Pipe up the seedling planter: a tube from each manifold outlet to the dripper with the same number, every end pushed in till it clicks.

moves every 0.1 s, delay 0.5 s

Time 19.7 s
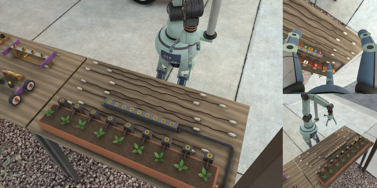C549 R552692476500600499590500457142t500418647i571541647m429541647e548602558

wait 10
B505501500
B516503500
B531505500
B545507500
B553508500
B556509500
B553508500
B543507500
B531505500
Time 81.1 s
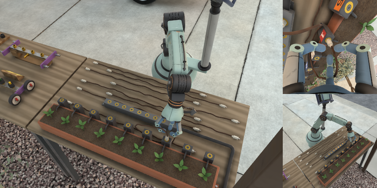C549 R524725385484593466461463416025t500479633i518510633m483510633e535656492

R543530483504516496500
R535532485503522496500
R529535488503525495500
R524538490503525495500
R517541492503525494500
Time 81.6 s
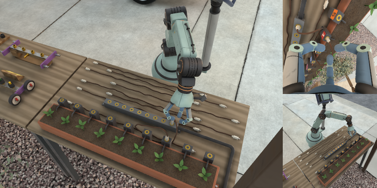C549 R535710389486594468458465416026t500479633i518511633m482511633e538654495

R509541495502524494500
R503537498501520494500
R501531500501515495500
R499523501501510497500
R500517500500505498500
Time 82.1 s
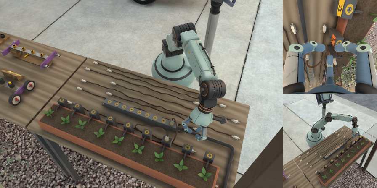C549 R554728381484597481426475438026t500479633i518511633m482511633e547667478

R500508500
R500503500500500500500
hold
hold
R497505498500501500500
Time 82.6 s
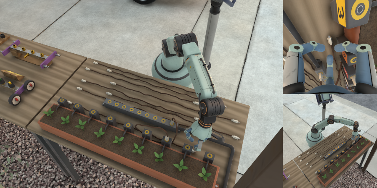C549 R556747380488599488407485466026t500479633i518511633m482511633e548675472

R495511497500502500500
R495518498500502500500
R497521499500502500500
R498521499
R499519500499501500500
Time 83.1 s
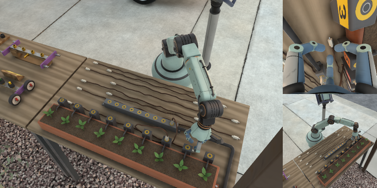C549 R556750380488599488407485467026t500479633i518511633m482511633e548675471

R500515499
R500510499
hold
R499502500501500500500i501501500
hold
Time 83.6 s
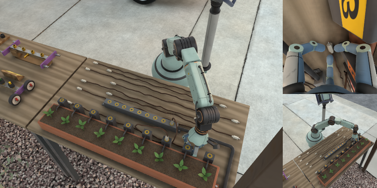C549 R554759379488599488406485470026t500479633i518510633m482511633e547678469

R500501499
Ri501501500m499500500
Rt500505500i496498500m504497500
R500502499
Ri500500501m500500501
Rt500504500i501501500m499501500
hold
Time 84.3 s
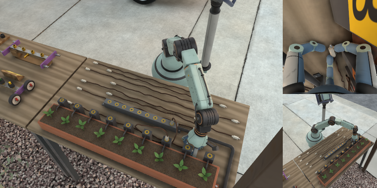C549 R554763379488599488406485471025t500479632i518510632m482511632e547678469

R501495499t500504500
R500487499t500504500
R500476500t500504500
R502469502500499500500t500499499i498499499m503499498
R509467511500496500500t500502498i494496497m506497497
R516470521500492500500i493496496m508496496
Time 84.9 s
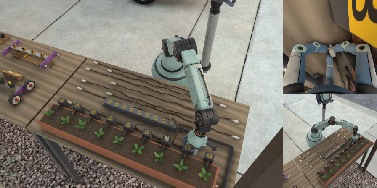C549 R554763379488599488406485471020t500486632i517510632m482510633e547679468

R523481530501488500500t500503501i497498501m503498501
R528494535501486500500t500502502i498499502m502499502
R530500537500486500500t500503502i498499503m502499503
R529500537500487500500t500504501i497498501m503498501
R529501538501486499500t500504500i496498500m504498500
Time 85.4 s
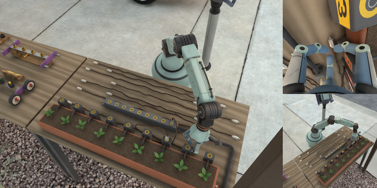C549 R556751380488599488406485468016t500489632i515509632m484509632e548674472

R529501538501486499500i495497500m505497500
R529502537501486500500i495497500
R528506535501486500500i495497499m505497499
R522517527501487499500t500502498i498498498m502499498
R513526518501489499500t500504497i496497496m504498497
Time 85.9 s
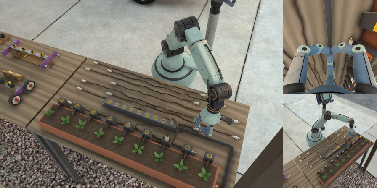C549 R572746398491598485417484447005t500493633i510506633m489506633e549660487

R506527509500492500500
R502525503500494500500
R500519500
R500512499
R500506500
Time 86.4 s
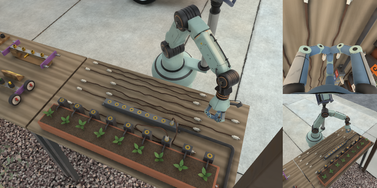C549 R587750417495599484434485426000t500494634i507504634m492505634e551654496

hold
R499500500500499500500
hold
hold
R500492500500503500500
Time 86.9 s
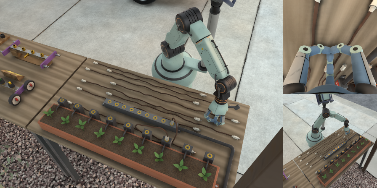C549 R589762419497599483441485421000t500494634i507505634m493505633e553656493

R499483499499506499500t500499499i500500498m499500499
R495477493499509499500t500489500i507504498m492504499
R489474485499512499500t500483500i512507499m488507500
R482475473498516499500t500485500m489506500
R475477464497519499500
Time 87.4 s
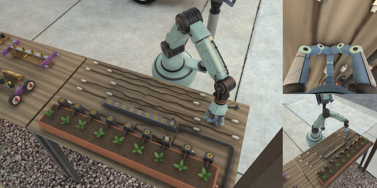C549 R589762419497599483442485420000t500494634i507505634m493505633e552656493

R471479459496521499500t500497499
R469479457496522499500
R468481456496521500500
R469486457496520501500
R472495462497519501500
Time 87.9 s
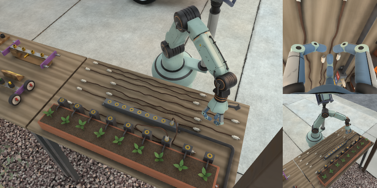C549 R584750412495598482426484434023t500480633i516510632m483510633e550655495

R477505468497517500500
R486516480497513500500
R494522491497509501500
R498521496498506501500
R499516499499503501500
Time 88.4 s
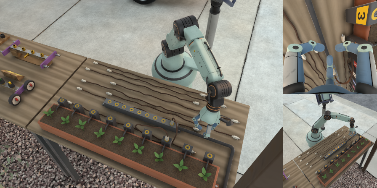C549 R566739390489597479407482469030t500477632i520512633m480511633e549662484

R499508499
R500502500
R500500500500500500500
hold
R500501500
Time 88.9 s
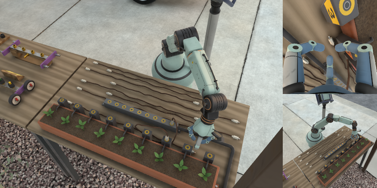C549 R558747380483596479402481492030t500477632i520512633m480511633e549670476

R499506498
R498512496
R497518495
R497520496
R497519497
R498517497
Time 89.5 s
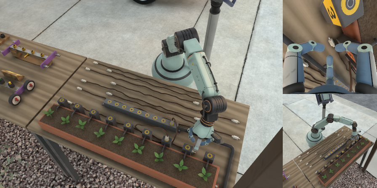C549 R558749380483596478402481493030t500477632i520512633m480511633e549670476

R499513498
R499508500500499499500
R499505502502496499500
R498502504505492498500
R498501506506491498500
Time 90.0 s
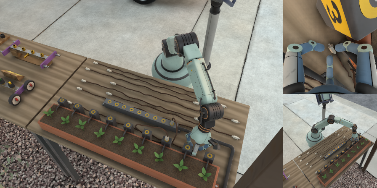C549 R556759377482596479402481493030t500477632i520512633m480511633e549674472

R498501506507490498500
R498501505507490497500
R498502505507491497500
R498501506506491498500
R498501506506490498500
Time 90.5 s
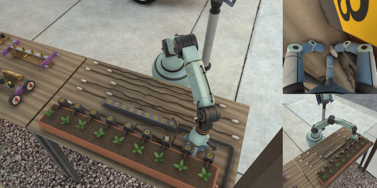C549 R555763378486597482403483484030t500477632i520512633m480511633e548675471

R498502505507490498500
R498502504506491498500
hold
R499501501501498500500t500500501
hold
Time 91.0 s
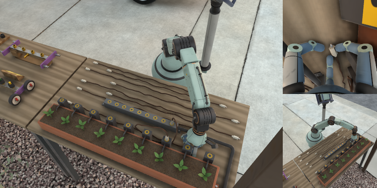C549 R555763382493599492407491465030t500477632i520512633m480511633e546677470

hold
R501502499500505499500t500504501i496497500m504498500
R503502499500508499500
R502502499500506499500t500504501i496497500m504498500
R501501499t500503501i496497500m504498500
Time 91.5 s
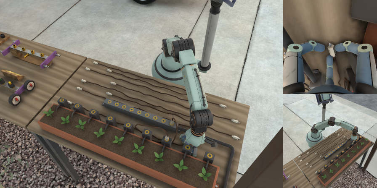C549 R554764384496600498411496454030t500477632i520512633m480511633e545679468

R500495499t500498501i499500500m501500500
R500488499t500500499i497498498m503498498
R501478500t500502497i494497495m506497496
R502471502
R507469509500498501500t500503499i495497498
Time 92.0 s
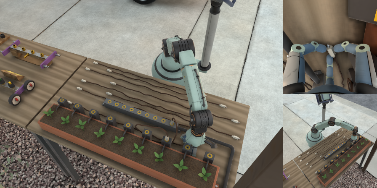C549 R555764383498600498408497462022t500482632i516509633m483510633e545679468

R514471517500496501500i495498498
R522480526501494500500m504498498
R527493532501492500500
R529500534500492500500i494497497m505498498
R530501535500492500500t500502499
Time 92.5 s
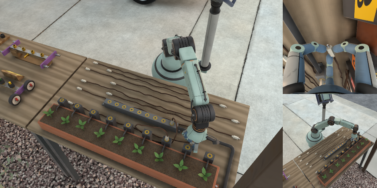C549 R556753384498600498408497461019t500482631i515508632m485508632e545677470

R529501534501492500500t500503499i493497497m506498497
R528501534501492499500i493496496m507498496
R528503534500492499500i493497497m506498497
R527508532500492500500t500502499i494497497m505498498
R520518524501493500500
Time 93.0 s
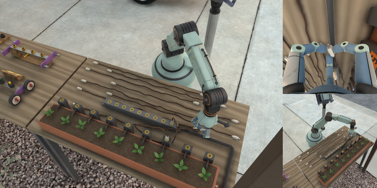C549 R570747399497600497414496449018t500483632i515508632m485507632e548665481

R512526514501494499500
R505527506501496499500
R501523502500497500500
R500517500
R500512500
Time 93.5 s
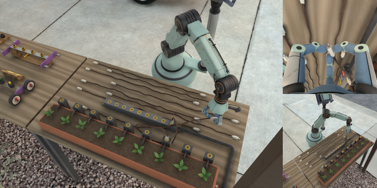C549 R586750417498600497423496437018t500483632i516508633m485507632e551657491

R500506499
hold
hold
hold
Rt500501499i495498497m504499498
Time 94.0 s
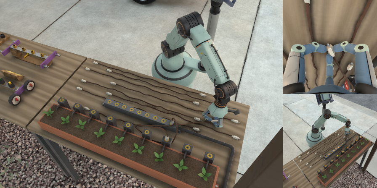C549 R588762419498600497427497432018t500483632i516508633m485507632e553659489

Rt500497500i500501498m499502499
Rt500491501i506504500m493505500
Rt500490501i507505500m491506501
Ri507505501m492505501
Ri504503500
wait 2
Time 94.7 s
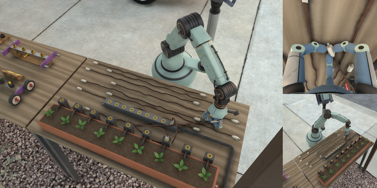C549 R588763419498600497427497432020t500482632i516508632m485508632e553659489

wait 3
R500498500
R500495500
R500489500
R499487500502502498500
R497487499506507494500
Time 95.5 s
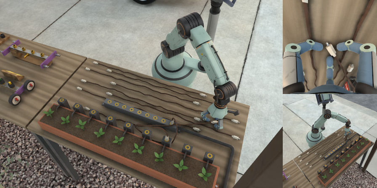C549 R588763419498600497427497432039t500473633i524514633m476513633e553659489

R495489498509511491500
R495492498509512489500
R494495498508512488500
R493496497508512488500
R492497497508513488500
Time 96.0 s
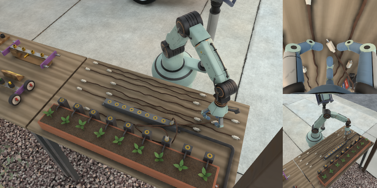C549 R588758419501600500425500434039t500473633i524514633m476513633e553658490

R492497498507513488500
R492497498506512487500
R492498498506512487500
R491499498505512487500
R491498498504512486500
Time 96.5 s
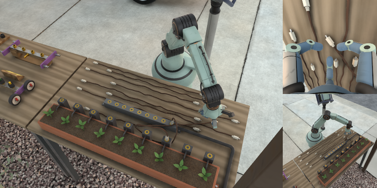C549 R585754419524596512415527455039t500473633i524514633m476513633e547659487

R493498499503509490500
R497500500502504496500
hold
hold
hold
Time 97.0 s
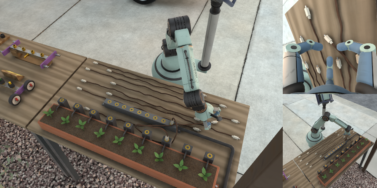C549 R581753417550586512417552479039t500473633i524514633m476513633e540660486

R503502500t500506500i496497500m505498500
R507504500500499500500
R508505500i496498500m505498500
R508505500500499500500t500503500i495498500m504497500
R508505501500498500500t500502500
R507505501t500500499i497498498m504498498
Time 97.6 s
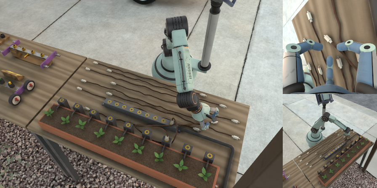C549 R580752417556582511419557485039t500473633i524514633m476513633e538660487

R507506500t500508494i488493491m513493491
R507506500500499499500t500502498i496497497m505497497
R506506501t500507496i490494494m510494494
R504507501t500497503i506503505m493504505
R503508501t500497503
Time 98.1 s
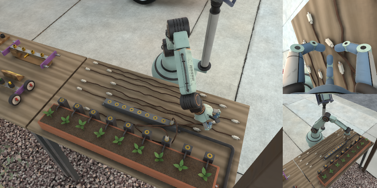C549 R584755417556582512420557483025t500479633i518510633m482510633e539661485

R501507501
R500504500
hold
hold
hold
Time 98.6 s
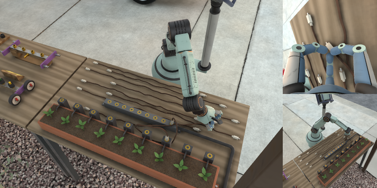C549 R587758418556582513421558482007t500485629i509505627m492505628e541663483

Rt500505500i496498500m504497500
hold
Rt500505500i496498500m504497500
Rt500504500i496498500m505498500
Rt500504500i496498500m505498500
Rt500504500i500501500m500501500
Rt500499500i499500499m501500499
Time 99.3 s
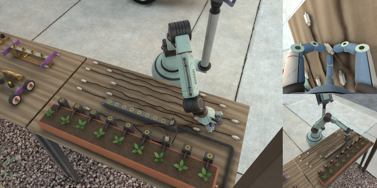C549 R588760418556582513421558482021t500482632i516509632m484509633e541664482

Rt500502499i496497497m505497497
Ri494496497m506496497
R505500499t500503498i495497497
R510500498
R514501498
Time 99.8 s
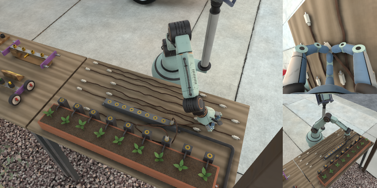C549 R588760418556582513421558482010t500488633i512507634m489507634e541664482

R516500498t500502499
R516500497
R516501497
R514501498
R511500498499500500500
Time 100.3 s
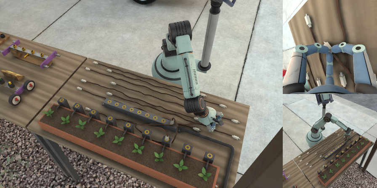C549 R590760417556582513421558482009t500489632i512506633m489506634e542664482

R506500499
hold
hold
Ri496498498m504498497
R500500500501500501500t500501500i499499499m501499499
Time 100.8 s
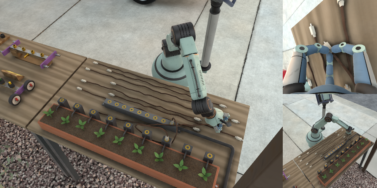C549 R598760416556582513420558482009t500489631i512507633m489506634e545666480

R500495500t500499500i501501500m499501500
R499489500t500496500i503502500m497502500
R494484498t500494500i505503500m495503500
R489484497t500494501m494503500
R487488496t500496501i503502499m496502499
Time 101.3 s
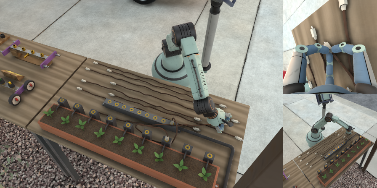C549 R599760415556582513420558482009t500489631i512507633m489506634e546666480

R489492497t500497501m498501499
R494496498m500501499
hold
R500500500
hold
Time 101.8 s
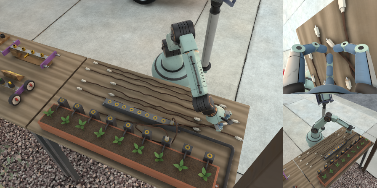C549 R596754415556582513420557482020t500483632i516509633m484509634e545664482

R500501500
R505507501500502500500
R510513502500503500500
R513517503499503500500
R513519503499504500500
R509516502
R503511501
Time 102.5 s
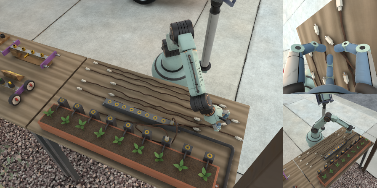C549 R594752414556582513420557482023t500481633i517510632m483510633e543664482

R500507501
Ri500501501
R502505501i499502502
Ri499503502
R502505501501499499500i499503503
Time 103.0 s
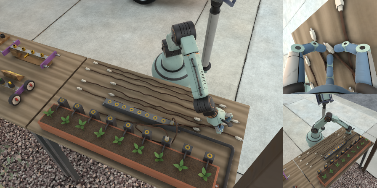C549 R600761415556582509419557486022t500481633i517510632m483510633e546665481

R502505502498499498500i500504502
R502505502495500498500i500504502
R502505502496500498500
Ri499504501
R501505500i499503501m499502502
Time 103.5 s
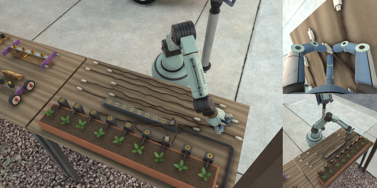C549 R599761414556583507419556486022t500481633i516507632m483510633e546665481

hold
Rt500505500i494499500m503500502
Ri494498499
Rt500505500i494497499m504500501
Rt500504500i494497499m505500501
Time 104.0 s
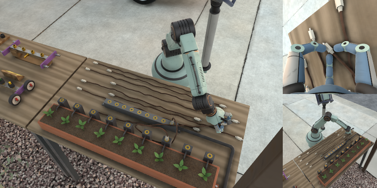C549 R599761415557582503420557482021t500481633i517509633m484507631e545663483

Rt500499500i494498499m503501500
Ri494498499m500502500
Rt500501499i496499497m503500498
Rt500505497i494498495m507499496
R502504501t500506497i493497494m508498496
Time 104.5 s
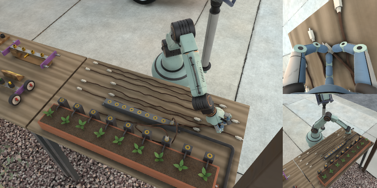C549 R599761415557582502420557482013t500486633i513507633m486505632e545663483

R502501500i492497495m509498496
R502498500t500504499i491496494m509497495
R502493500
R500488501t500503499m509496494
R499485500
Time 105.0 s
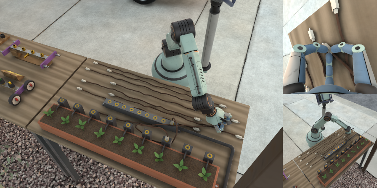C549 R599762415557582503420557482011t500487631i511505633m487505632e545663483

R500485500
R500491500
Ri491496493
hold
hold
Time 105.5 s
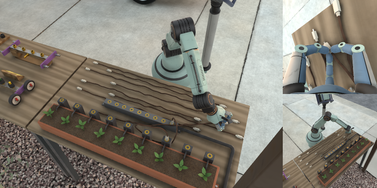C549 R600758415558582503420557482009t500489631i511505633m488506633e545662484

R506502498
R513503495
R518504494
R519505494
R517508494
R515511495
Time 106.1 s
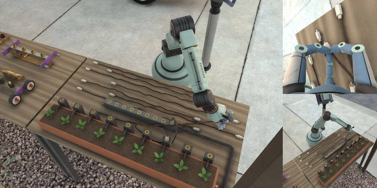C549 R600755415558581503420557482009t500489631i511505633m488506633e544660486

R509512497500500500500
R503511499
R500506500
R500503501
hold
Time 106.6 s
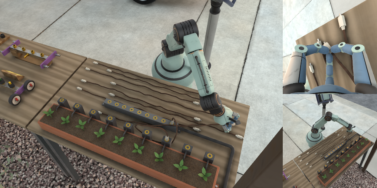C549 R608757412558582503420557482009t500489631i511505633m488506633e549664482

hold
R500500500
hold
hold
hold
